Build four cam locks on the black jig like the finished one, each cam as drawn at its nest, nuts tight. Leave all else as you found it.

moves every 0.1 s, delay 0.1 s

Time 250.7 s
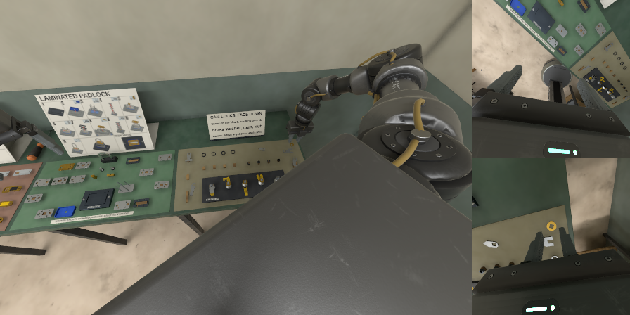C558 R576677391500600500599500510031e603563357 L383587304500600500581500558110e375502244 E464558

R500503500500493500500
R500507501500486500500
R500511501500480500500e492501504
R500512500500478500500
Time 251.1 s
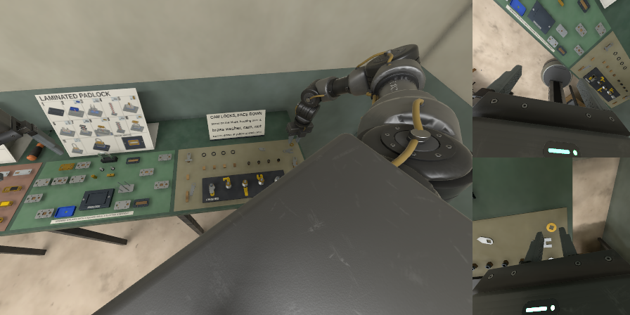C558 R576679391500600500597500524031e602563358 L383587304500600500581500558110e375502244 E464558

R500512501501485500500
R501512500
R500510500
R500506500
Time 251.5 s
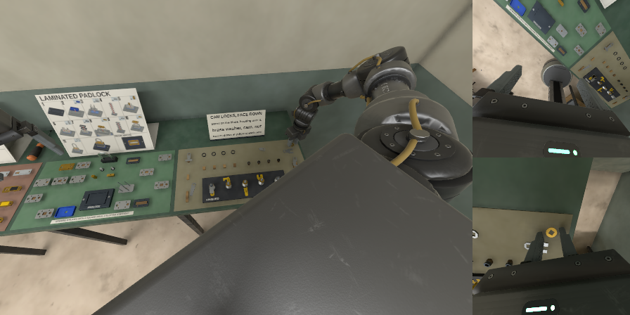C558 R577684391500600500591500541031e599566359 L383587304500600500581500558110e375502244 E464558

hold
R500500500500500500481
hold
hold
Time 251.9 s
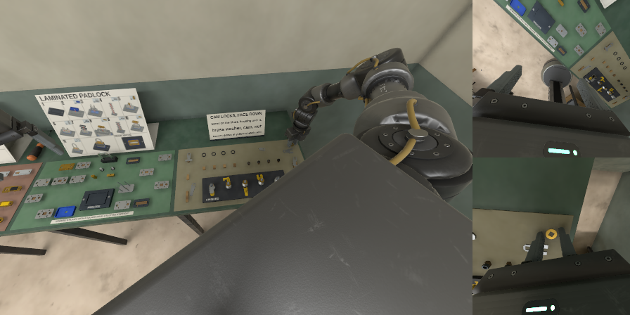C558 R576685391500600500591500540022e598567359 L383587304500600500581500558110e375502244 E464558

hold
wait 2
R500494499
R500486499
R500475500
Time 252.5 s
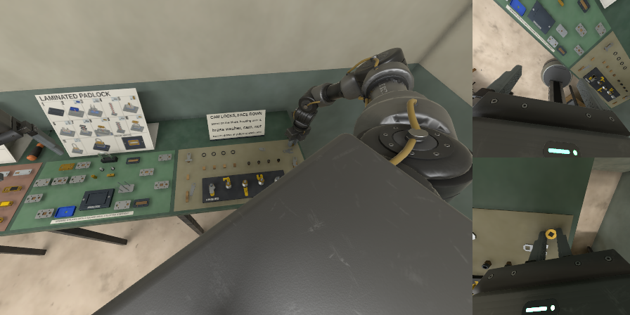C558 R577685391500600500591500540020e598566359 L383587304500600500581500558110e375502244 E464558

R500468499
R498470494499498500500
R494475487499496500500
R488486478500494500500
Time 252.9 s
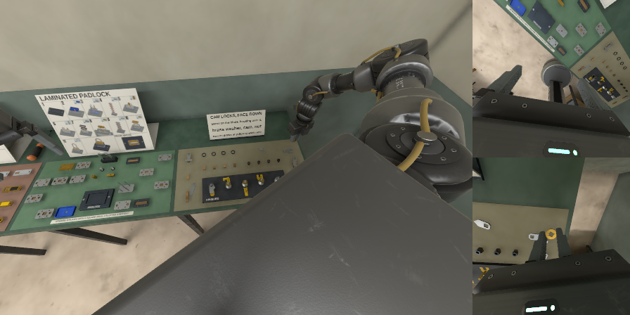C558 R576673390500600500591500541020e604560357 L383587304500600500581500558110e375502244 E464558

R484495470500493500500
R480499460500490500500
R477500453499488500500
R475500449499486500500
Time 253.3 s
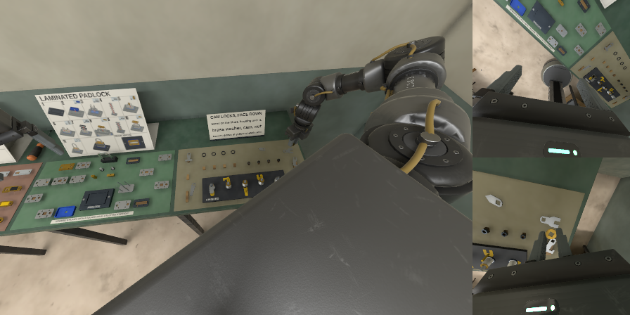C558 R569669375500600500585500553020e609558354 L383587304500600500581500558110e375502244 E464558

R474500448500485500500e493503505
R474500448500486500500e488505508
R475500451499487500500e485508510
R479500457499489500500e482508511
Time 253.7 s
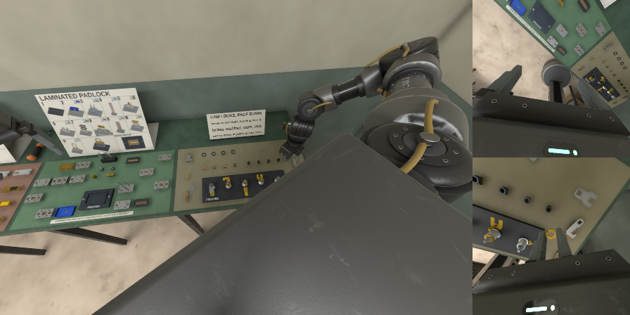C558 R559669356500600501573499568020e606559356 L383586304500600500581500558110e375502244 E464558

R483500465499492500500
R487500474500495501500
R491501482500497500500
R495503488500498500500
